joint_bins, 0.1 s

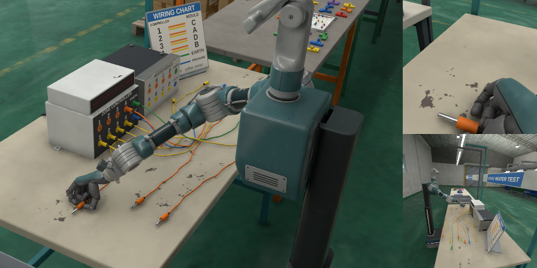R joints 59 23 -94 77 27 -34 95, 605 69 847, 0 47 -88, 100 -2 -1, 13, tips 17 27 106, 17 67 108, 6 43 74, -10 41 66, -22 39 60. Torso joints 803. Base. Camera -223 1110 1948, 33 -78 -53, -90 -43 7

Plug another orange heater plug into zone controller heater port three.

128 128 128 128 128 128 128 34 128 128 128 128 128 128 128 128 128 128 128 128 128 128 128 128 128 128 128
